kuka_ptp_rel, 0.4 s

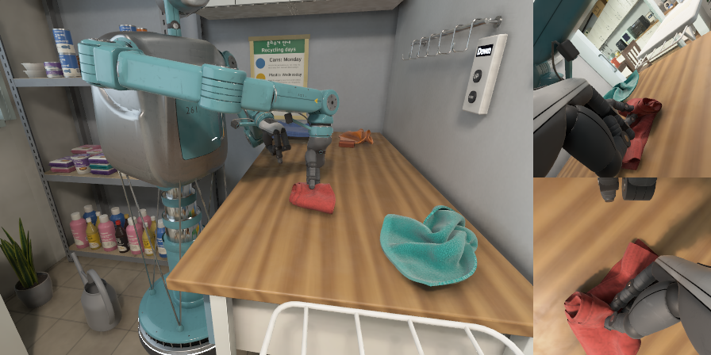R joints 87 -3 -95 58 76 -89 -43, 521 -41 879, 19 -71 -68, -18 65 -74, 1, tips 16 34 125, 21 51 125, 3 49 126. L joints 22 23 -48 138 1 -72 29, 404 16 925, 34 -22 -91, -77 49 -41, 0, tips 21 -44 80, 17 -47 124, 6 -43 75. Torso joints 293. Base. Camera 707 -697 1163, -41 84 -36, 90 43 -2

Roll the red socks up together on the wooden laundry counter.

R: PTP_REL {A1 -0.66, A2 -0.33, A3 0.13, A4 -0.44, A5 -0.24, A6 1.03, A7 -0.50}
R: GRIP(0.0)
L: PTP_REL {A1 -0.29, A2 0.53, A3 0.26, A4 0.48, A5 0.21, A6 0.09, A7 0.02}
